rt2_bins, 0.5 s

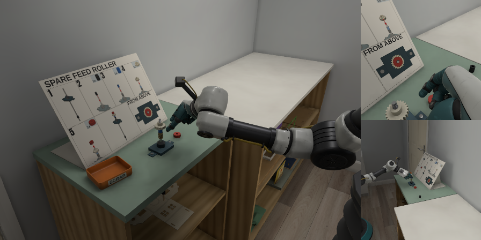R 544 -493 101, 65 -2 -76, 1 -100 4, 31, tips 15 14 125, 15 78 125, 6 43 74, -10 40 66, -21 39 59. Base. Camera 376 288 524, 15 -88 -46, -99 -17 -1

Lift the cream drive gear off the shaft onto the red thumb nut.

0 151 134 123 136 111 111 172 128 128 128 128 128 128 128 128 128 128 128 128 128 128 128 128 128 128
